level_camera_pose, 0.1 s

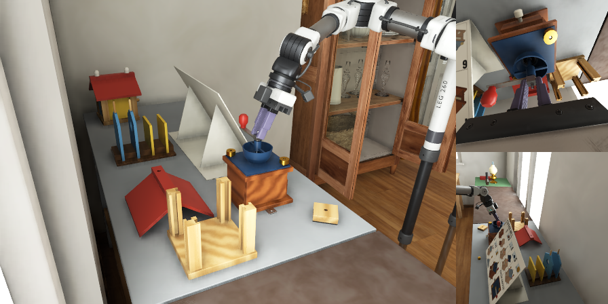R 80 339 847, -38 91 -17, 41 0 -91, 17. Base. Camera 1288, 0 42 91, 100 0 0
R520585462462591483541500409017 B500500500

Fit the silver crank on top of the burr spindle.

R520585462462591483541501409040
